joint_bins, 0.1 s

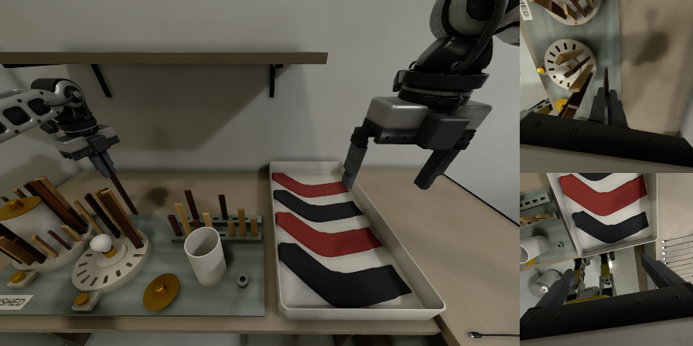R joints 130 51 -102 115 -60 98 -117, 353 -197 375, 0 0 -100, 0 -100 0, 110. L joints 95 53 -87 58 -91 98 -103, 529 447 259, 0 -1 -100, 95 -30 0, 7. Torso joints 436. Base. Camera 128 2 545, 82 2 -58, 2 -100 0

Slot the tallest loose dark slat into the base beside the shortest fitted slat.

128 128 128 128 128 128 128 255 129 137 128 128 126 129 116 0 128 128 128 128
